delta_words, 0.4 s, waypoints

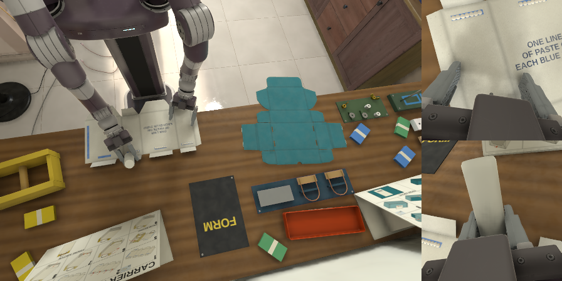R -265 860 195, 45 49 -75, -86 0 -52, 39. L -66 888 399, -14 82 -56, -97 0 25, 94. Base. Camera 907, 7 94 32, 100 -8 0

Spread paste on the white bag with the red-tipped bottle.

R left 9 up 2 near 2 close 7 L left 1 down 2 tipaway 0 open 1 B500500500
